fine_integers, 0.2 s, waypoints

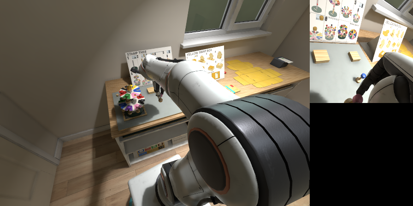R 502 -164 185, 1 -1 -100, 54 -84 1, 7, tips 21 45 176, 22 83 178, 9 63 89, -14 60 80, -31 59 73. Camera 13 120 688, 62 -31 -72, -44 -90 0
50245,-16363,18538,29984,8875,35,678,2117,4529,17630,2227,8338,17822,931,6337,8948,-1395,6008,7951,-3108,5914,7252

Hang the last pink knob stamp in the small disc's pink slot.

51050,-11338,20095,29729,10085,28,0,2400,6239,17131,2547,6606,17295,922,6331,8926,-1411,6042,7907,-3013,5836,7251
